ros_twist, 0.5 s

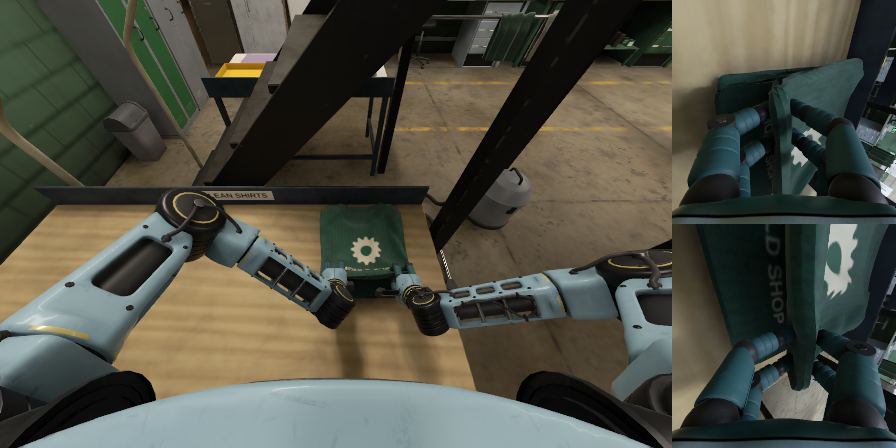R 388 -191 95, 64 1 -77, 77 1 64, 3, tips 18 7 126, 19 26 130, -19 25 130, -19 7 126. L 399 3 107, 65 0 -76, 76 1 65, 4, tips 19 9 129, 19 -11 128, -19 -9 128, -19 10 129. Base. Head 0 54. Camera 127 -1 748, 58 0 -81, 0 -100 0

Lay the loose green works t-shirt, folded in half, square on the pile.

right_twist: {linear: {x: -0.013, y: -0.001, z: -0.011}, angular: {x: 0.00, y: 0.00, z: 0.00}}
right_gripper: {position: 0.000}
right_thumb: {thumb_x: 0.000, thumb_y: 0.000, thumb_z: 0.000}
right_index: {index_x: 0.000, index_y: 0.000, index_z: 0.000}
right_middle: {middle_x: 0.000, middle_y: 0.000, middle_z: 0.000}
right_ring: {ring_x: 0.000, ring_y: 0.000, ring_z: 0.000}
left_twist: {linear: {x: -0.013, y: 0.000, z: -0.013}, angular: {x: 0.00, y: 0.00, z: 0.00}}
left_gripper: {position: 0.000}
left_thumb: {thumb_x: 0.000, thumb_y: 0.000, thumb_z: 0.000}
left_index: {index_x: 0.000, index_y: 0.000, index_z: 0.000}
left_middle: {middle_x: 0.000, middle_y: 0.000, middle_z: 0.000}
left_ring: {ring_x: 0.000, ring_y: 0.000, ring_z: 0.000}
cmd_vel: {linear: {x: 0.000, y: 0.000}, angular: {z: 0.000}}
head: {pan: 0.00, tilt: 0.00}
